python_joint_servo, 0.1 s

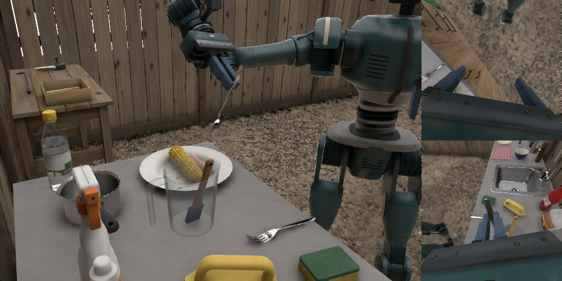R joints 67 66 -31 75 -70 88 -56, 532 -403 324, 46 65 -61, 87 -47 15, 10. L joints 108 24 -87 106 -71 96 -97, 382 45 250, 0 0 -100, 0 100 0, 110. Torso joints 467. Camera 1201 -253 502, -88 -25 -41, -28 96 1
right.servo_j([1.174, 1.153, -0.548, 1.307, -1.221, 1.540, -0.979])
right.gripper.move(0.010)
left.servo_j([1.884, 0.425, -1.513, 1.847, -1.244, 1.668, -1.695])
left.gripper.move(0.110)
torso.move(0.467)

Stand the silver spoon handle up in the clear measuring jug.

right.servo_j([1.173, 1.117, -0.518, 1.071, -1.174, 1.515, -1.022])
right.gripper.move(0.000)
